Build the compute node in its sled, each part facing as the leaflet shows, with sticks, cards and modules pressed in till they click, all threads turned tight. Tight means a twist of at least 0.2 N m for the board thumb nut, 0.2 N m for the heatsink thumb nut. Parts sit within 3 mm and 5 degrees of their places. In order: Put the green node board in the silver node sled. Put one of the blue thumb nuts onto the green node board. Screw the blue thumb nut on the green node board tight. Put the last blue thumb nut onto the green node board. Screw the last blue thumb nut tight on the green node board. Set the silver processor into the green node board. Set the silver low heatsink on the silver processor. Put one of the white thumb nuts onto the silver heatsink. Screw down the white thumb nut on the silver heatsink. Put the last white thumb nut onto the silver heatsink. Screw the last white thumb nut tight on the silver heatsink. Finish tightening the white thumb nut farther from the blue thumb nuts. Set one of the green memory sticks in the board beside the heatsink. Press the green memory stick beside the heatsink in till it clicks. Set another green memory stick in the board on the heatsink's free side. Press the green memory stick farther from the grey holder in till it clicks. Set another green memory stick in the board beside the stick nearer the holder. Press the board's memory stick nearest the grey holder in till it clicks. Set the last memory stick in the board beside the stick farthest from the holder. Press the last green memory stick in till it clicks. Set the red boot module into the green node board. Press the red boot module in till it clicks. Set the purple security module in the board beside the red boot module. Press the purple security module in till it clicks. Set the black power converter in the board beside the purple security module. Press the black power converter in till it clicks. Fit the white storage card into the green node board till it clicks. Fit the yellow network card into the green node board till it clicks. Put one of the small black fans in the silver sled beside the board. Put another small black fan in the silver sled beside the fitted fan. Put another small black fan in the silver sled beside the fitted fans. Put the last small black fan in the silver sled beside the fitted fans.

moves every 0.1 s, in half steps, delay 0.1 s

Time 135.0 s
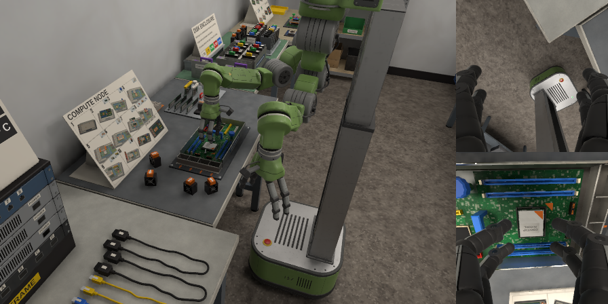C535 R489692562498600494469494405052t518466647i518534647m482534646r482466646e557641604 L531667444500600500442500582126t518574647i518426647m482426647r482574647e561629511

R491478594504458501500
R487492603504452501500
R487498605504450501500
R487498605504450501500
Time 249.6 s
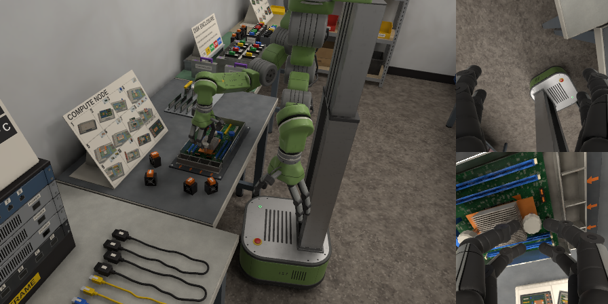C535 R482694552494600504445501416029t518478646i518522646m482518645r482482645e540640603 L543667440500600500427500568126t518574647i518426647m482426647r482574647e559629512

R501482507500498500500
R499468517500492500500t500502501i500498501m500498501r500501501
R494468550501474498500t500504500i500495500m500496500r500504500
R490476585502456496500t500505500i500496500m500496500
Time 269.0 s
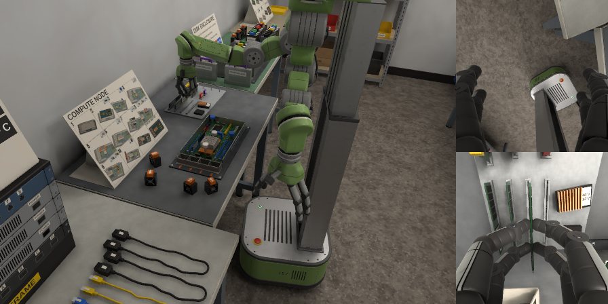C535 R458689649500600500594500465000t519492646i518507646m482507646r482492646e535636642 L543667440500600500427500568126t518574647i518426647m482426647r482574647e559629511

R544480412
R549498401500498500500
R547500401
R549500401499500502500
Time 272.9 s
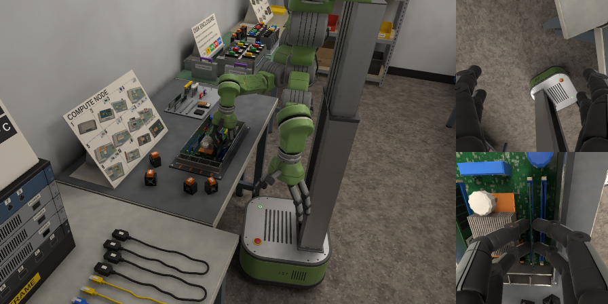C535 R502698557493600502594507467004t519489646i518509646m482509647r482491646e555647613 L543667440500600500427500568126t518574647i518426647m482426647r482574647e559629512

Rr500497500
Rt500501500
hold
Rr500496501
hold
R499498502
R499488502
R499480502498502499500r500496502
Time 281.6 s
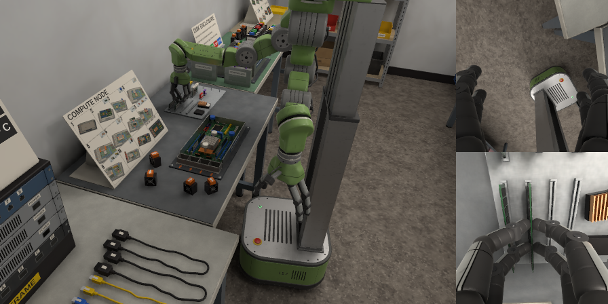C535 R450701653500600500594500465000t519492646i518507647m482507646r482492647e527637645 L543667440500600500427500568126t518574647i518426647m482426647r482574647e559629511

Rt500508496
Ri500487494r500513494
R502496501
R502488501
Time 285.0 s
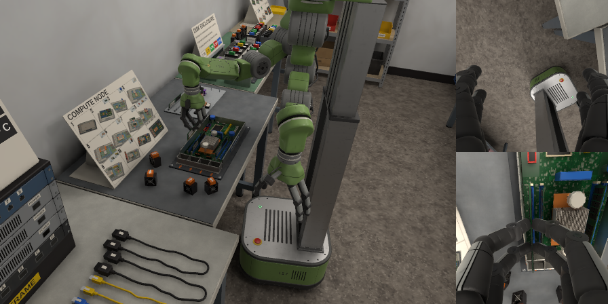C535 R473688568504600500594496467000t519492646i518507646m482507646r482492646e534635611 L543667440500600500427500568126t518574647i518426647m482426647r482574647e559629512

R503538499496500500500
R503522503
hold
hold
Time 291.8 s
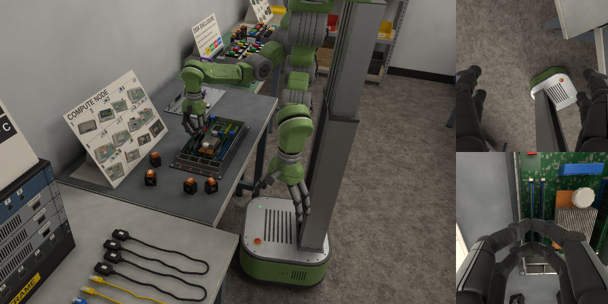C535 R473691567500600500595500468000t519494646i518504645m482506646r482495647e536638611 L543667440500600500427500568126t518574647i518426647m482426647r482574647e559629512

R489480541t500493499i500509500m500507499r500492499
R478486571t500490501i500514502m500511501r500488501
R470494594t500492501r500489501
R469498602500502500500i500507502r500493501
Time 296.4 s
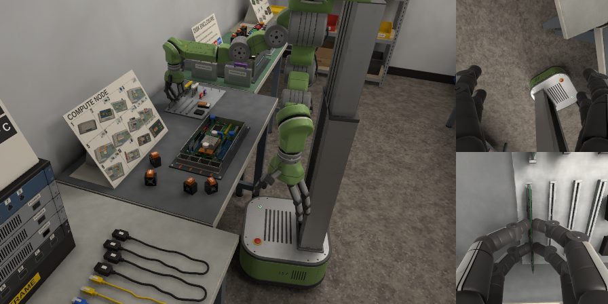C535 R442700657500600500594500465000t519492646i518507646m482507646r482492646e519633647 L543667440500600500427500568126t518574647i518426647m482426647r482574647e559629511

R502476501
R504478502
R504486502
hold
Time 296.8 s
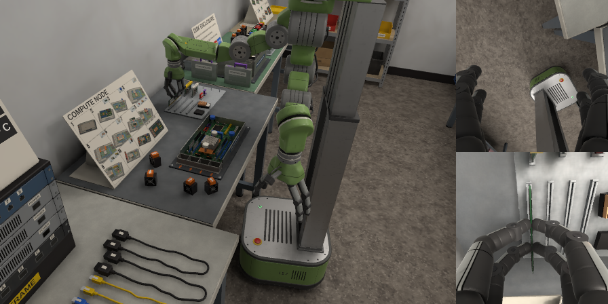C535 R443696657500600500594500465000t519492646i518507646m482507646r482492646e519632647 L543667440500600500427500568126t518574647i518426647m482426647r482574647e559629511

hold
hold
R502482501
R505462498
R514440482
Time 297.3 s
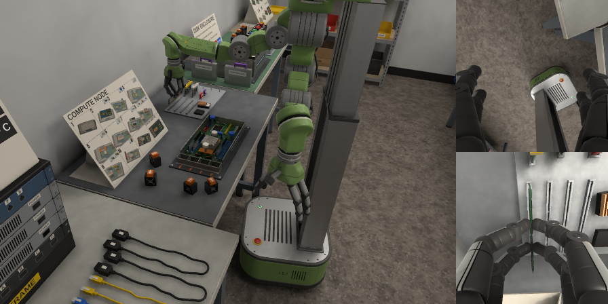C535 R443692656500600500594500465000t519492646i518507646m482507646r482492646e520632647 L543667440500600500427500568126t518574647i518426647m482426647r482574647e559629511

R527434462
R543454436
R556484415500500500500
R560498406500498500500
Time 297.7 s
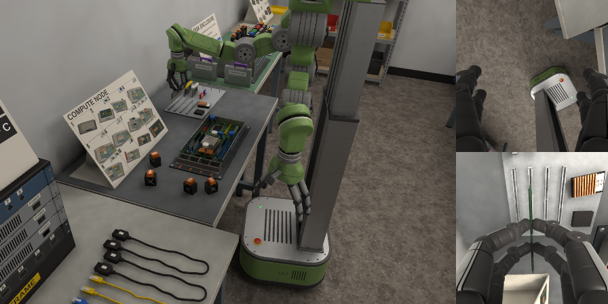C535 R449683646499600500594501465000t519492646i518507646m482507646r482492646e524633643 L543667440500600500427500568126t518574647i518426647m482426647r482574647e559629511

R561500404
R563500405500500500500
R562500407500500500500
R561500404
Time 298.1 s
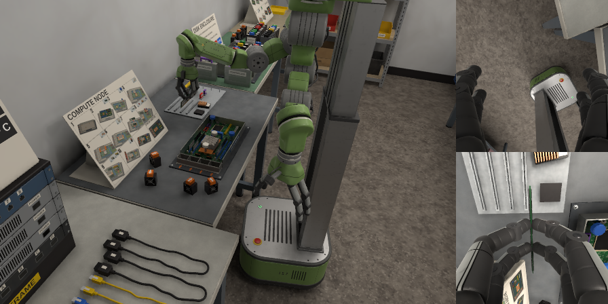C535 R462683625498600501594503466000t519492646i518507646m482507646r482492646e537639635 L543667440500600500427500568126t518574647i518426647m482426647r482574647e559629511

R561500404
R562502407500498500500
R562500407
R562500407
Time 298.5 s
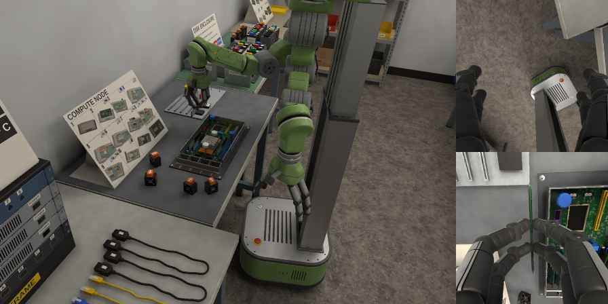C535 R475683604497600502594503467000t519492646i518507646m482507646r482492646e546642629 L543667440500600500427500568126t518574647i518426647m482426647r482574647e559629511

R560500406
R559500408500500500500
R559498408
R560498406
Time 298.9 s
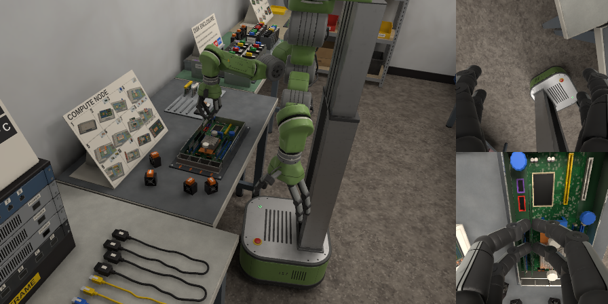C535 R488683584497600502594504467000t519492646i518507646m482507646r482492646e551643623 L543667440500600500427500568126t518574647i518426647m482426647r482574647e559629512

R560500406497500501500
R561502409
R558506412497498501500
R543530436
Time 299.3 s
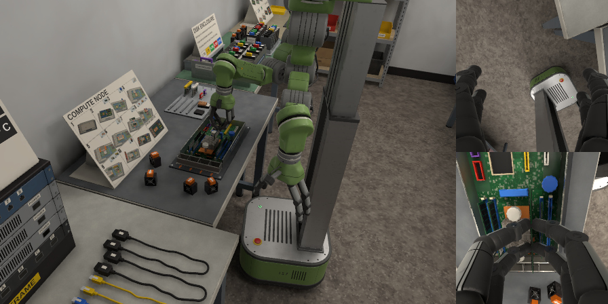C535 R501683563496600502594504467000t519492646i518507646m482507646r482492646e554644616 L543667440500600500427500568126t518574647i518426647m482426647r482574647e559629512

R527552464
R513554486
R503542497
R499522502
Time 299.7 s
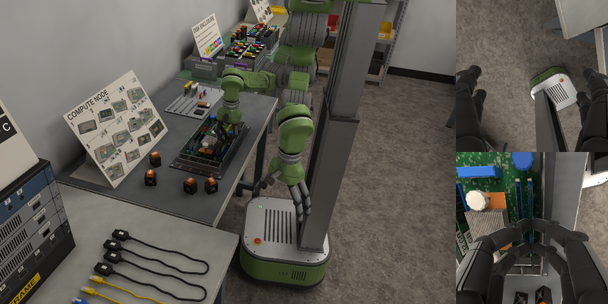C535 R506693555496600502594504467000t519492646i518507646m482507646r482492646e556647613 L543667440500600500427500568126t518574647i518426647m482426647r482574647e559629512

R501506503500500500500
R501500503
hold
hold
hold
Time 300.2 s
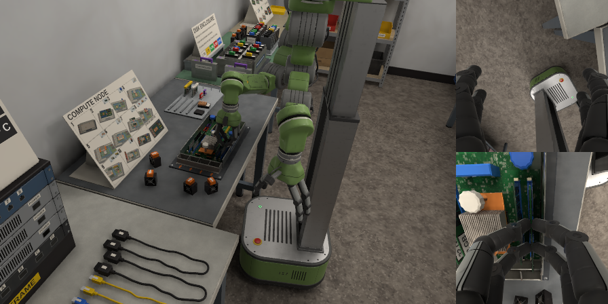C535 R506695555496600502594504467000t519492646i518507646m482507646r482492646e556648613 L543667440500600500427500568126t518574647i518426647m482426647r482574647e559629512

R501504503
R503508503499500502500
R503510503
R501512503
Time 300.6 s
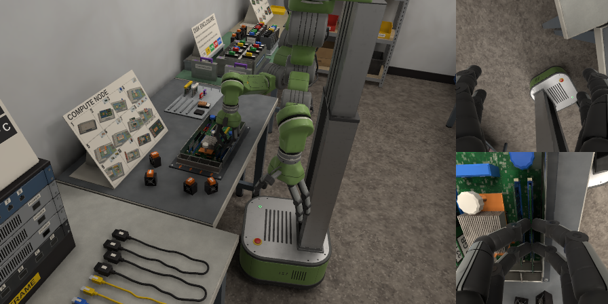C535 R506697555495600502594505467000t519492646i518507646m482507646r482492646e557649614 L543667440500600500427500568126t518574647i518426647m482426647r482574647e559629512

hold
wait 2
Rt500506497i500491496m500492496r500510496
Rt500502499i500497499m500497499r500503499
Rt500499500i500501500m500501500r500499500
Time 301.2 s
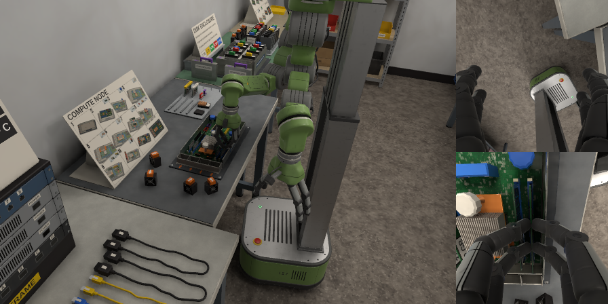C535 R506698555495600501594505467000t519492646i518507646m482507646r482492646e557649614 L543667440500600500427500568126t518574647i518426647m482426647r482574647e559629512

Rt500499500i500501500m500501500r500499500
Rt500498500i500502500m500502500r500498500
Rt500498500m500502500r500498500
Rr500498500
Rr500498500
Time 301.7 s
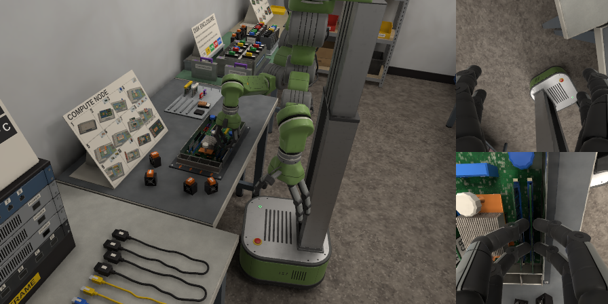C535 R506698555495600501594505467004t519489646i518509647m482510646r482490646e557649614 L543667440500600500427500568126t518574647i518426647m482426647r482574647e559629512

Rr500498500
Rr500497501
hold
Rr500497501
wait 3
R502492501r500497501
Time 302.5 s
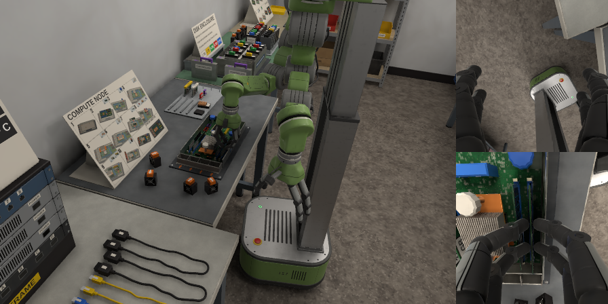C535 R506698555495600501594505467005t519489646i518510647m482510646r482490646e557649614 L543667440500600500427500568126t518574647i518426647m482426647r482574647e559629512

R501484503498500499500
R498482504498500495500i500502500m500501500r500499500
R496486505497500492500
R499492502498500495500m500501500r500501500
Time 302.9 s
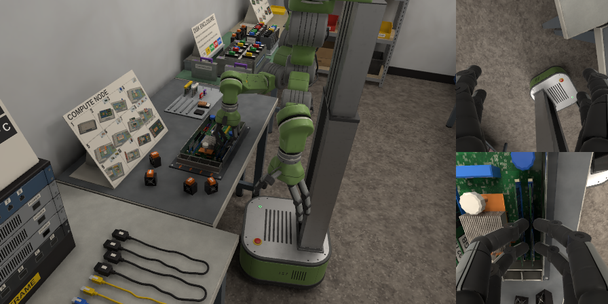C535 R506695556498600500594502467006t519489646i518510647m482511646r482487647e556648614 L543667440500600500427500568126t518574647i518426647m482426647r482574647e559629512

Rt500499500m500501500
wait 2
R501498503t500504500i500495500m500495500r500505500
hold
Rt500504500i500495500r500505500
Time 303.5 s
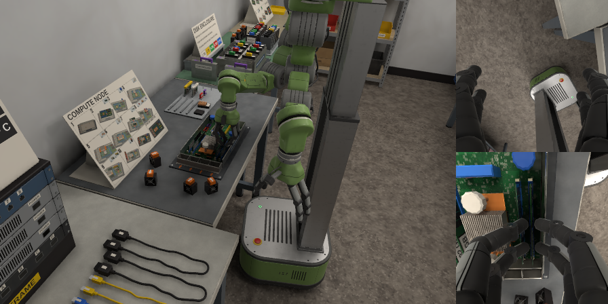C535 R505695556499600500595501467006t519489646i518511647m482511646r482489647e555648613 L543667440500600500427500568126t518574647i518426647m482426647r482574647e559629512

Rt500504500i500495500m500495500r500505500
R502504501t500503499i500495498m500495498r500505498
R502512501501500498500t500515493i500477488m500478488r500522488
R502518501t500521488i500470481m500471481r500530481
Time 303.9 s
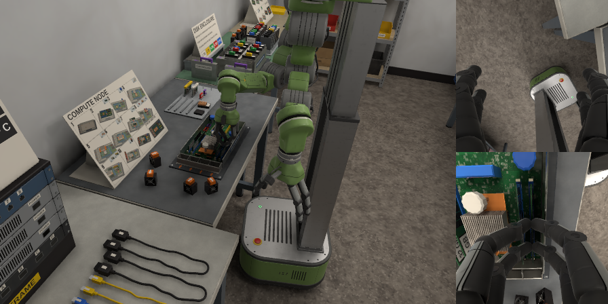C535 R505695556500600500595500467000t519493647i518506647m482506647r482494647e555648613 L543667440500600500427500568126t518574647i518426647m482426647r482574647e559629512

R500520500t500513494i500480490m500480490r500520490
R502526501t500513493i500480489m500480489r500521489
R501534503t500526483i500463472m500464473r500537472
R501538503t500534473i500454458m500454458r500546458
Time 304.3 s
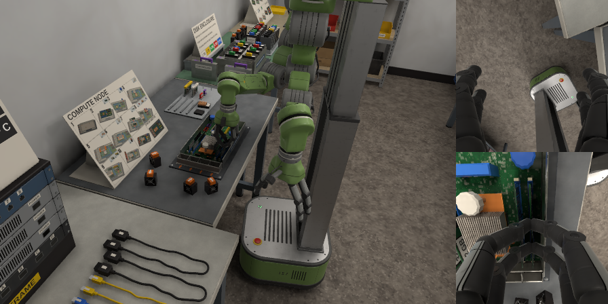C535 R505697555500600500594500467000t519495646i518504645m482504645r482495646e555648613 L544667441500600500427500568126t518574647i518426647m482426647r482574647e559629512

hold
Rt499534474i500455459m500455459r500546459
hold
hold
R501526503
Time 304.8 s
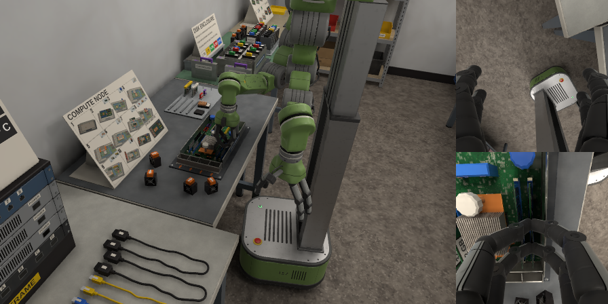C535 R505697555499600499594501467000t518495645i518504645m482504645r482495645e555648613 L544667441500600500427500568126t518574647i518426647m482426647r482574647e559629511

R501514503m500455460
R500496500
R502476501
R502466501
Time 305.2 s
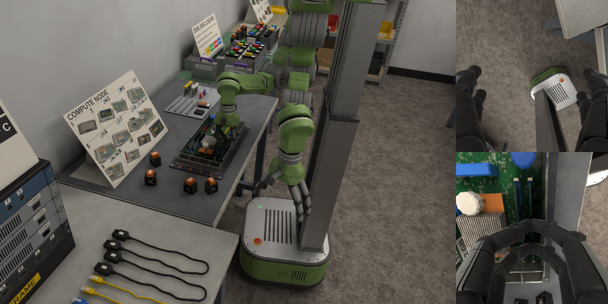C535 R505695555500600500594500467000t518495645i518504645m482504645r482495645e554648613 L543667440500600501427500568126t518574647i518426647m482426647r482574647e559629511

R503470503i500454459m500455459
R502484505
R503494503
hold
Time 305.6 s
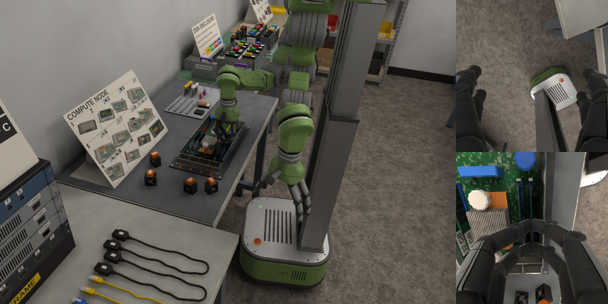C535 R505691556500600500594500467000t518495645i518504645m482504645r482495645e554646612 L543667440500600500427500568126t518574647i518426647m482426647r482574647e559629512

hold
Rt500533474i500455458r500545459
Rt500528479i500460467m500461467r500540467
R500492504t500522485i500467476m500468476r500533476
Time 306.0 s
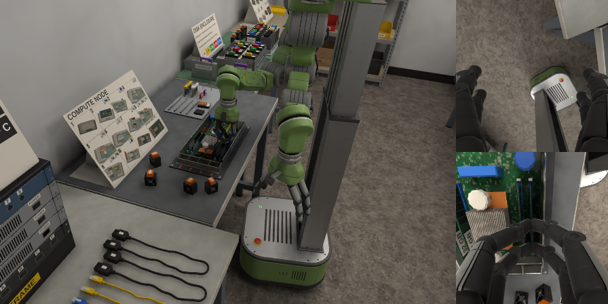C535 R505691555500600500594500467000t518495645i518504645m482504645r482495645e554646612 L543667440500600500427500568126t518574647i518426647m482426647r482574647e559629512

R496478509t500516490i500475484m500476484r500525484
R478472525499500502500t500513491i500479486m500479486r500521486
R453476549498500504500t500503496i500493494m500493494r500507494
R436486568496500505500t500491500i500511501m500509500r500491500
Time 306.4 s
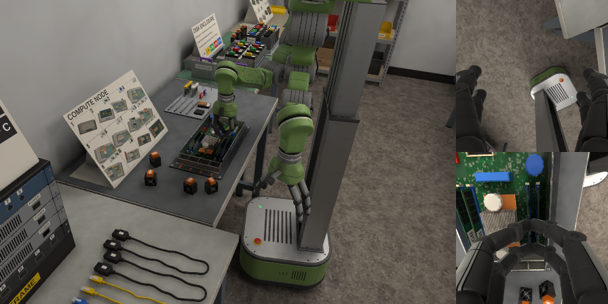C535 R502687559499600500595500467000t518493645i518503645m482505645r482495645e553645613 L543667440500600500427500568126t518574647i518426647m482426647r482574647e559629512

R428494576495500507500t500486501i500517503m500516502r500485502
R427500579497500507500t500488502
R430500581497500507500t500494501i500509502m500509502r500491502
R433498584497500507500t500500501i500502501m500502501r500498501
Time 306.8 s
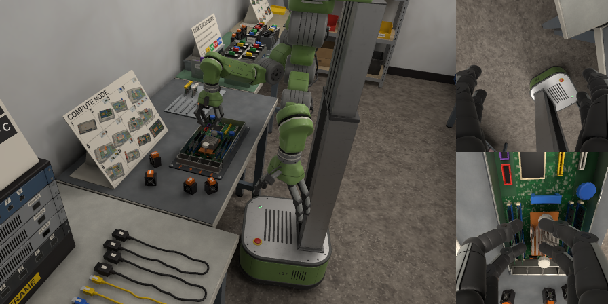C535 R485686575495600496594503467022t518480646i518518647m482519646r482482646e550645619 L543667440500600500427500568126t518574647i518426647m482426647r482574647e559629512

R437498586497500507500i500499500m500499500
R442498588496500509500t500502500m500498500r500502500
R448498595496500509500t500502500i500498500m500498500
R457500599497500507500m500498500
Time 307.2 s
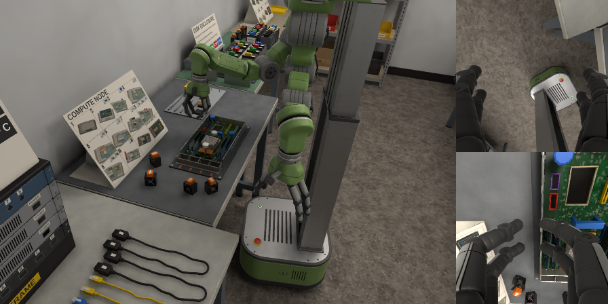C535 R471686594490599493594507467021t518482646i518518647m482519646r482482647e546646626 L543667440500600500427500568126t518574647i518426647m482426647r482574647e559629512

R463500602497500507500r500501500
R473500604496500509500t500501500m500499500r500501500
R484500608496500509500m500499500r500501500
R496500610497500507500i500499499r500501500
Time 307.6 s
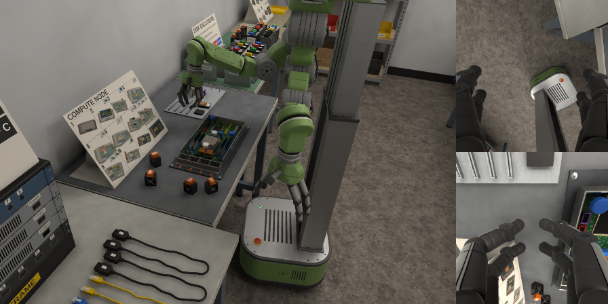C535 R463686616485598489594511467018t518483646i518517647m482517646r482483647e546647633 L543667440500600500427500568126t518574647i518426647m482426647r482574647e559629511

R508498608497500507500t500501500m500499500r500502500
R518498606497500507500r500501500
R524500606498500506500
R528500606498500506500
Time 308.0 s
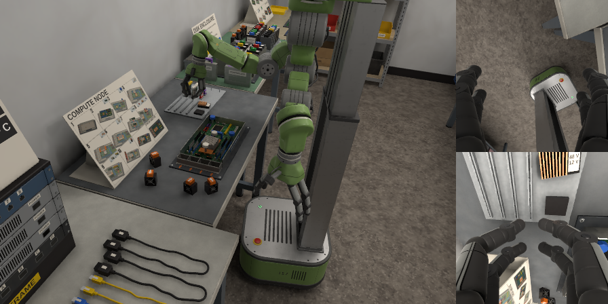C535 R466686643479597486593515467016t518484646i518516646m482516646r482484647e551649642 L543667440500600500427500568126t518574647i518426647m482426647r482574647e559629511

R528500606497502507500
R529502604496502505500
R531506600496500505500
R523514582
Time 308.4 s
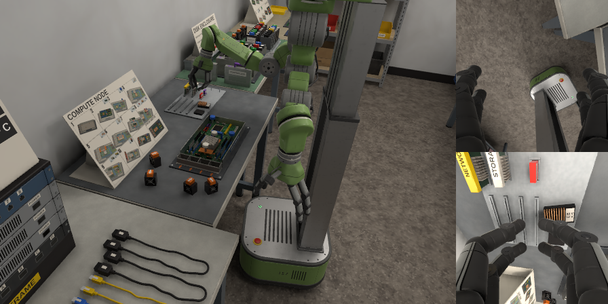C535 R471686662475595483592518466016t518484646i518516646m482516646r482484647e555649647 L543667440500600500427500568126t518574647i518426647m482426647r482574647e559629511

R514526548501500503500
R507522518
R504510506
R502502501500500500500
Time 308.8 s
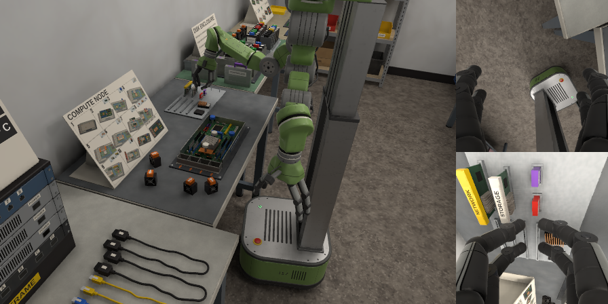C535 R473690672474595482592519466016t518484646i518516646m482516646r482484647e556650649 L543667441500600500427500568126t518574647i518426647m482426647r482574647e559629511

hold
hold
R500512500
R499526502
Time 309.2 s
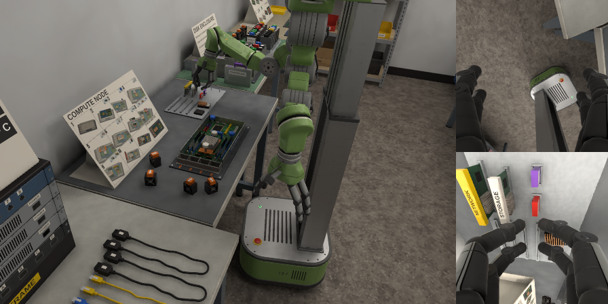C535 R473692672474595482592519466016t518484646i518516646m482516646r482484647e556650649 L543667440500600500427500568126t518574647i518426647m482426647r482574647e559629511

R499538502
R500542500
R500536500
R502526501
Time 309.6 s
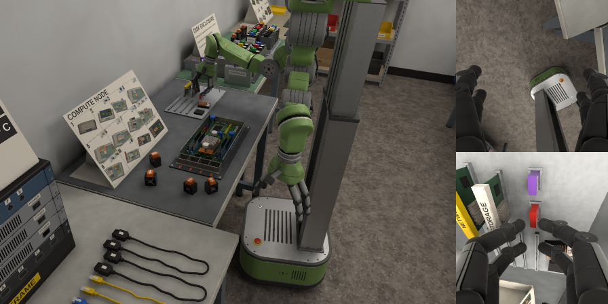C535 R473699671474595482592519466016t518484646i518516646m482516646r482484647e557651649 L543667440500600500427500568126t518574647i518426647m482426647r482574647e559629511

R502512501
hold
hold
Rt500502500i500498500m500498500r500503500
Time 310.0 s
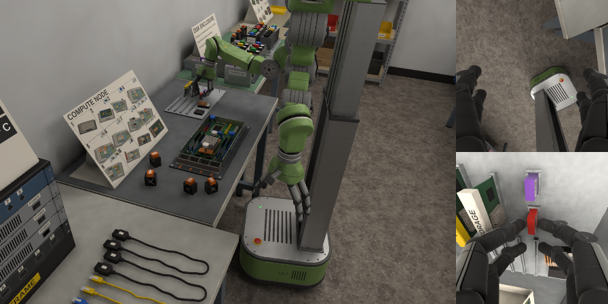C535 R472702671474595482592519466016t518484646i518516646m482516646r482484647e557652649 L543667440500600500427500568126t518574647i518426647m482426647r482574647e559629511

Rt500504500i500496500m500496500r500505500
Rm500496500
Rt500504500i500496500m500496500r500504500
Rt500508497i500488495m500487495r500513495
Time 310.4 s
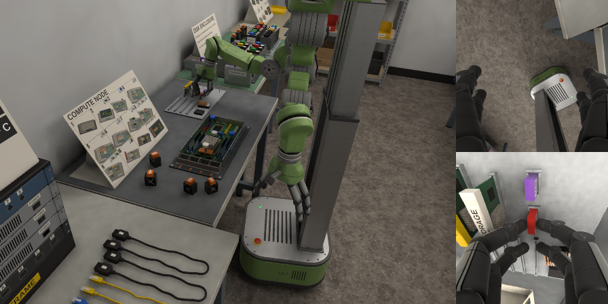C535 R472702672474595482592519466009t518488646i518513646m482513646r482488647e557652649 L543667440500600500427500568126t518574647i518426647m482426647r482574647e559629511

Rt500521489i500470483m500470483r500530482
R504498502t500530480i500458469m500460470r500540469
R502490501t500525485i500464476m500469478r500532478
R502480501t500523487i500466479m500471481r500529481
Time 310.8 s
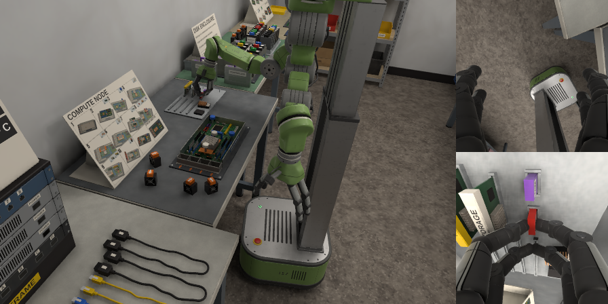C535 R473702672474595482592519466002t518491645i518510645m482505643r482496643e557652649 L543667440500600500427500568126t518574647i518426647m482426647r482574647e559629511

R502476501t500522488i500467480m500472482r500528482
R502478501
R502486501t500521488i500468480m500473483
Ri500468481r500527483
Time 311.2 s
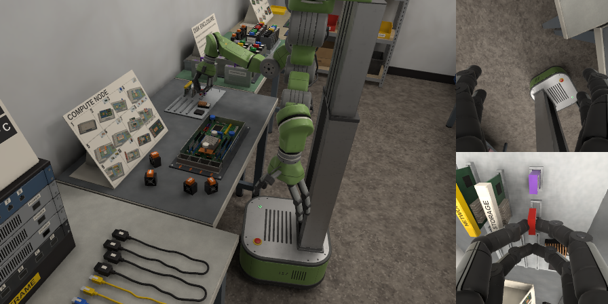C535 R472697672474595482592519466003t518491645i518510645m482505643r482496643e557651649 L543667440500600500427500568126t518574647i518426647m482426647r482574647e559629511

Rt500521489i500469482m500474484
hold
R502498501
R502484501t500520489i500470482m500475485r500526484
R501464498t500519490i500471483m500476486r500525485
R496438489t500518490i500472484m500477486r500523486
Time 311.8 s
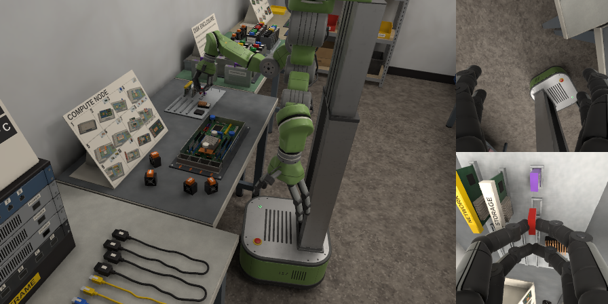C535 R472693671474595482592519466003t518491645i518510645m482505644r482495644e556651649 L543667440500600500427500568126t518574647i518426647m482426647r482574647e559629511

R484424476t500518491i500473485m500478487r500523487
R468446449t500517491r500522487
R453476423501498503500
R450494409i500474486m500479488r500522488
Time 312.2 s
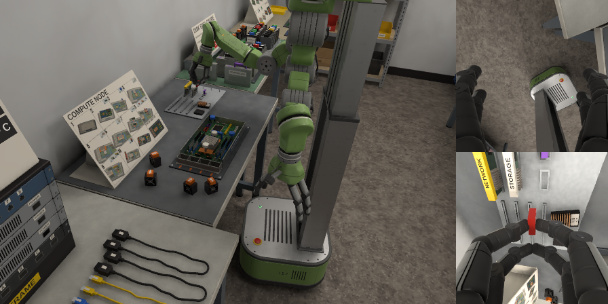C535 R467682663473595482592519466003t518491645i518510645m482505644r482495644e552648649 L543667440500600500427500568126t518574647i518426647m482426647r482574647e559629511

R452498405r500521488
R460500402499500502500
R467498401
R479498397498498504500t500516492i500475487m500480489
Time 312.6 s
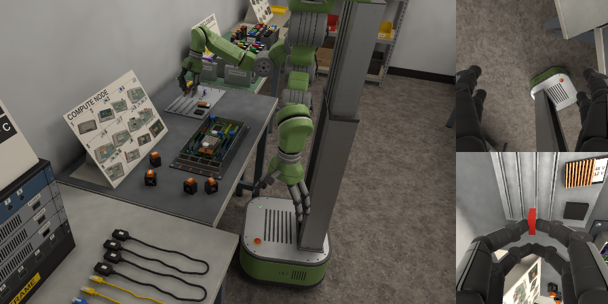C535 R457682642473595483592521467003t518491645i518510645m482505644r482495644e547647644 L543667440500600500427500568126t518574647i518426647m482426647r482574647e559629511

R492498397500498504500
R513500399
R531498402r500520489
R551498411499500502500i500476487m500481489
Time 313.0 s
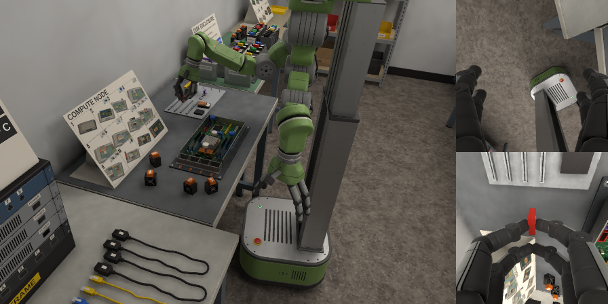C535 R457682619471594484592522468003t518491645i518510645m482505644r482495644e547648637 L543667440500600500427500568126t518574647i518426647m482426647r482574647e559629511

R567498420t500515492
R577500427499498502500i500476488m500481490
R580502430499498502500
R578510436
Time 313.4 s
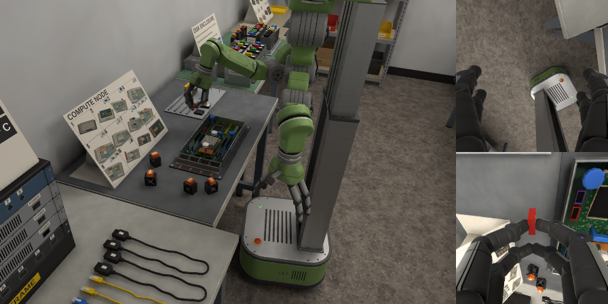C535 R473682599469594484592524468003t518491645i518510646m482506644r482495644e560652633 L543667440500600500427500568126t518574647i518426647m482426647r482574647e559629511

R568524442
R543544462500498500500
R519558486
R507554499t501515493r500519490
